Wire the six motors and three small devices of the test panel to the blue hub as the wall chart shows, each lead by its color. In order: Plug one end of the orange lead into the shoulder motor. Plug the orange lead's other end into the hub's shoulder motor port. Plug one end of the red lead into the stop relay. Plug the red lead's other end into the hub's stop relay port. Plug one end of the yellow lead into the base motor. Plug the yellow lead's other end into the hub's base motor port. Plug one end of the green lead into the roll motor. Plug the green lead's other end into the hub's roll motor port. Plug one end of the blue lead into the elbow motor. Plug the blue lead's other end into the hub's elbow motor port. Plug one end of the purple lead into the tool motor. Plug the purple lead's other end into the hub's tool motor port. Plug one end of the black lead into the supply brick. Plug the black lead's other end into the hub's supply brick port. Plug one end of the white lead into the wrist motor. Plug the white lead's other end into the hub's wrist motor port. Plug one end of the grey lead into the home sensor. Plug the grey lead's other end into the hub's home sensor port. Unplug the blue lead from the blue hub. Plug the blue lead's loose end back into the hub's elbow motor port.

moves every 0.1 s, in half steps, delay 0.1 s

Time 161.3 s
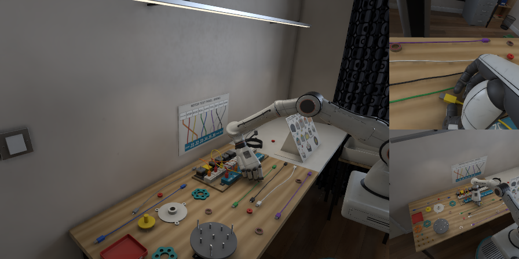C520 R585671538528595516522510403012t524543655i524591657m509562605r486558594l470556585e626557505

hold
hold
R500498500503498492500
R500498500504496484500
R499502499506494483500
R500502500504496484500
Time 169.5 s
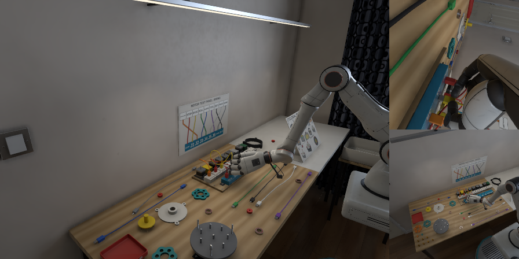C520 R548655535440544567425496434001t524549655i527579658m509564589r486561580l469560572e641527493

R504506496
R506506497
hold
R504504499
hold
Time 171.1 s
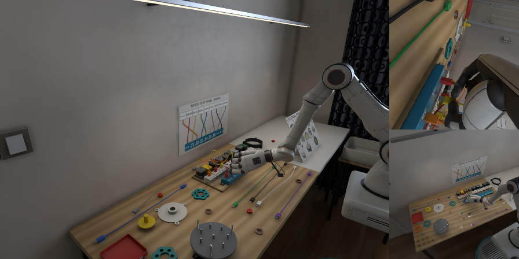C520 R549652534440544567425496434001t523549655i527579658m509564589r486561580l469560572e642525492

R503506500499498510500
R506510500499498510500
R504508499499498507500
R503508500499498504500
R501506501
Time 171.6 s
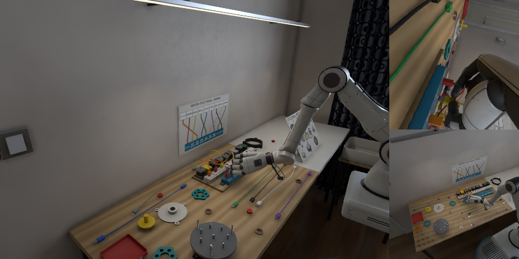C520 R549654534436541565426491433001t523549655i527579658m509564589r486561580l469560572e640528495

R503508500
R501504499
R501502499
hold
R503502500t505516493
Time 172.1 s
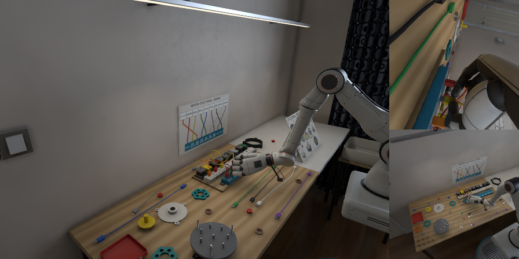C520 R549656534436541565426490433001t523549655i527579658m509564589r486561580l469560572e639530496

hold
hold
hold
hold
R501502499
hold
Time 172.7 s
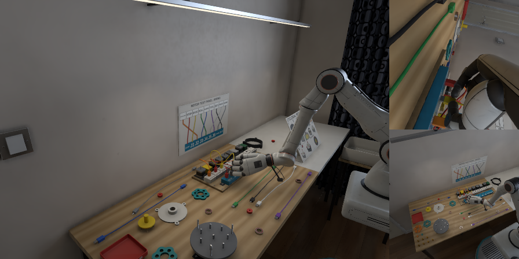C520 R549656534436541565426490433001t523549656i527579658m509564589r486561580l469560572e639530496

R501504499
hold
R503504500
hold
R500504500
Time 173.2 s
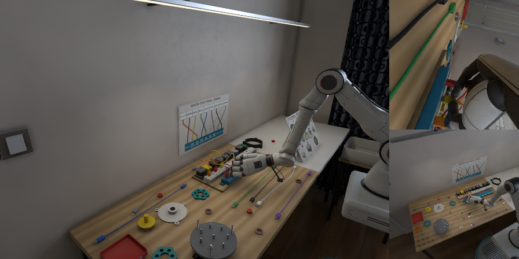C520 R549656534436541565426490433001t523549656i527579658m509564589r486561580l469560572e639530497

hold
hold
R500498500t503513494i501489494
R500496500t501504498i500496498
R500494500t500499500i500501500
R501492499t500498500
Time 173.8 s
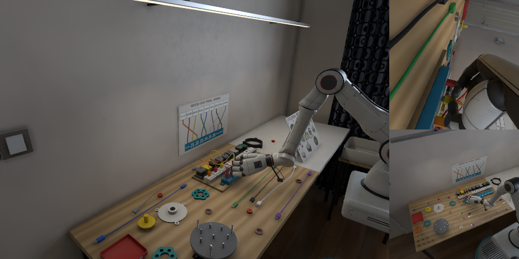C520 R549656534436541565427490433002t523549656i526579658m509564589r486561580l469560572e639530497

R501486501500498497500i500503500
R500480506499494493500t500497500i500504500m500500501r500500501l500500501
R497478511497490486500t500499499i499505499m500499507r500500504l500500504
R496482513496488482500t501501499m500499508r500497508l501497507
R497488511496492487500m500500509r500498505l502496508
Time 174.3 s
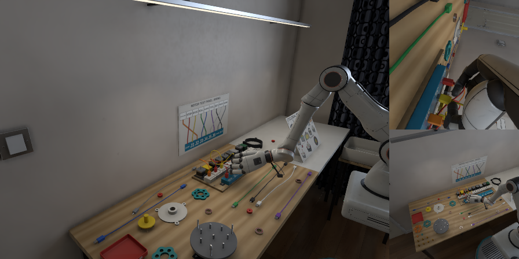C520 R548653535435545562429494430006t523546656i526583657m509563591r486561581l468560574e643526495

Rt501502500m499500508r500496506
R503498500m499499507r500498506l500500502
Rt500501500m500500503r500498504l500500503
Rt500503500i500497500m500500503r500501504l501499503
Rt500505500i500495500
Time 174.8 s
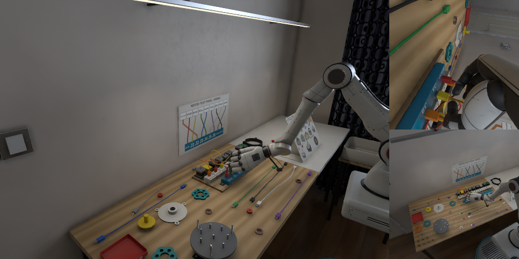C520 R548652536436550558431497427004t525548655i526586657m509562604r486556592l469556582e645524495

R500500500i500495500
Rt499504500i500495500
R503500500t499504500i500495500
R501502499i501494500
R501506499t500505499i501494499
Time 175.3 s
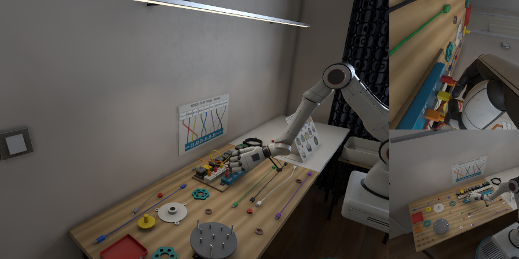C520 R548652536436550558431497428000t524553655i526579657m509562605r486557594l470555585e645525495

R500508500t500505499i500499499
R501512499t501504497i501495497m500500499r500500499
R501516499t501504497m500500498r500500497l500501498
R504518499m500500496l500501497
R504520499r500500497
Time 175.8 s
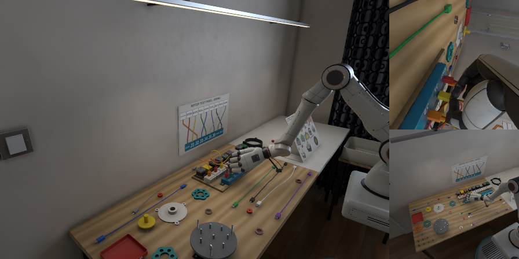C520 R547653536436549559431496427000t523555655i526577657m509562604r486557593l470555584e644526496

R507524499
R504520499m500500499l500500499
R506524500m500500499r500501499
hold
hold
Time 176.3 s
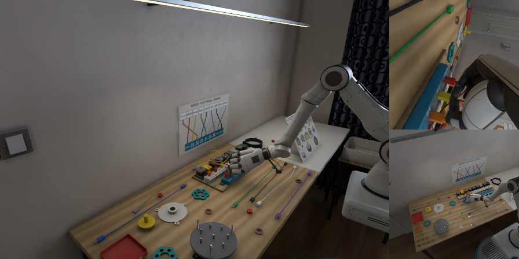C520 R547655536435549559431496427000t523555654i526577656m509562601r486557590l470556581e643527496

R506512500
R507502499t501500499i500500499m500500501r499500501l501500501
R508498497t501493500i499507500m500500503r499499503l501500502
R511496494t501488501i498513500r500500503l500500503
R521484484t500488501i498513501m500500503r500500503
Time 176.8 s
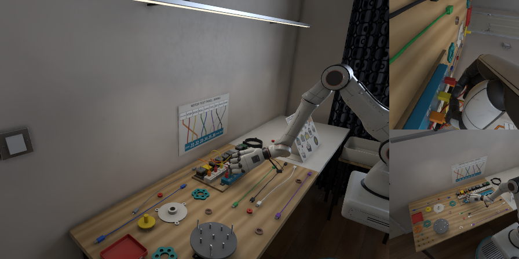C520 R548655536436550558431497428000t524555654i526578656m509562601r486558590l470556581e644526496

R535472470500500500500i499507500r500500502
R551456454493504499500t500498500
R561446445483510497500
R553446449469518497500
R538452453458524497500
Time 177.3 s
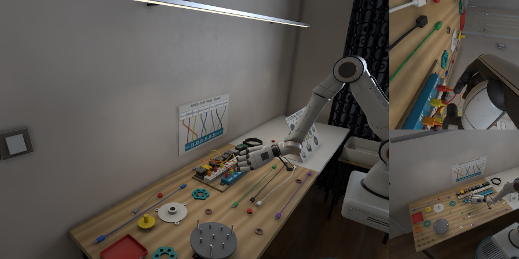C520 R559646526438554557429493430013t524543655i525591656m509562605r486557594l469556584e652516488

R507462456450524496500
R480472455448522496500
R456484451446522497500
R440490449446520497500
R433492448448520496500
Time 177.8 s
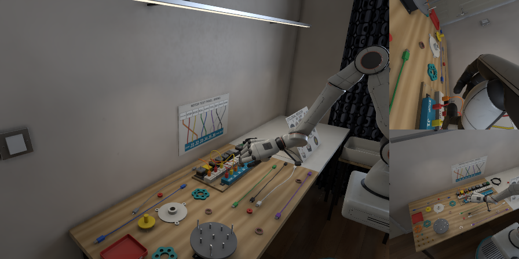C520 R559639513451578539416469456013t524543655i525591656m509562605r486557594l469556584e660508477

R435490449448522496500
R438492449450522496500
R436492451452524497500
R436494451450526496500
R439496451452526495500
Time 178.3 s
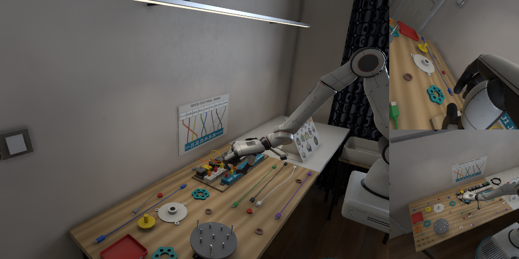C520 R541638497460592506408461493012t524543655i525591656m509562605r486557594l469556584e653510473

R439496451452528495500
R439498451453528496500
R439500451455530495500
R439500451456530493500
R442498451458530495500
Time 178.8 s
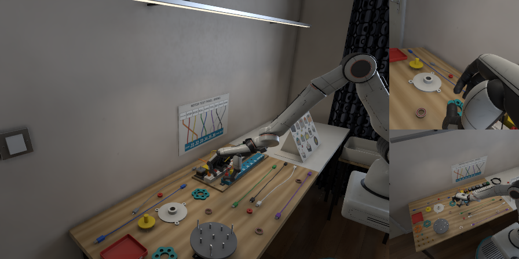C520 R524638481464590474409473533012t524543655i525591656m509562605r486557594l469556584e644515470

R445498454459532496500
R452498461465528496500
R462500468472522497500
R474498478480516497500
R484496487487512499500
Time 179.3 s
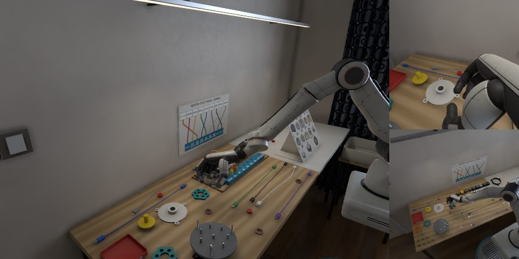C520 R509638468460578453421496561012t524543655i525591656m509562605r486557594l469556584e636520466

R491496494
R499498499
hold
hold
hold
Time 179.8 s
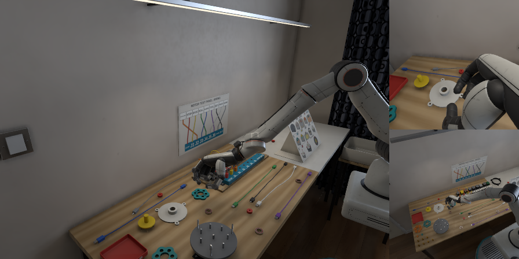C520 R507638466458576450424500565012t524543655i525591656m509562605r486557594l469556584e634521465

hold
R504496501
hold
hold
R501498501
hold
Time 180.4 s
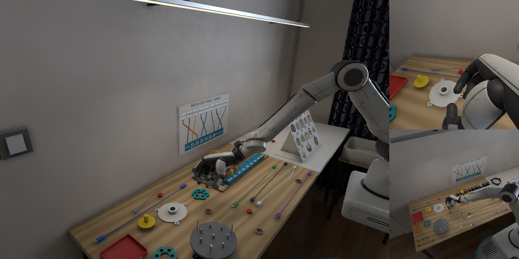C520 R507638466458576451424500565012t524543655i525591656m509562605r486557594l469556584e635521465

B500499500
B496493500
B490483500
B484471500
B479460500
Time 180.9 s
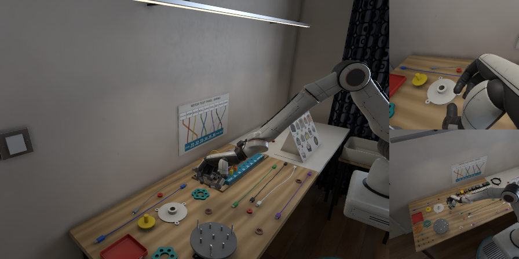C520 R512638468458576451424500565012t524543655i525591656m509562605r486557594l469556584e638521467

B475452500
B472448500
B471446500
B472448500
B475453500
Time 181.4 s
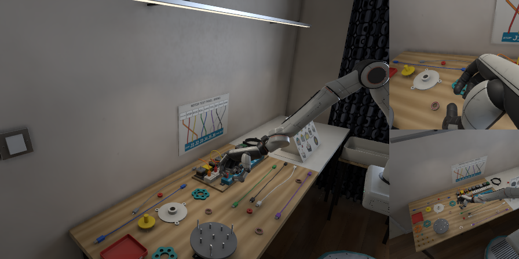C520 R540638481458576451424500565012t524543655i525591656m509562605r486557594l469556584e664521479

B479461499
B484471499
B491483500
hold
hold
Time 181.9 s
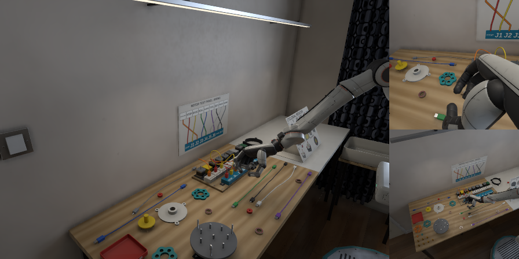C520 R557637489457576450424500565012t524543655i525591656m509562605r486557594l469556584e684521488

hold
hold
hold
R500516497
R496540493
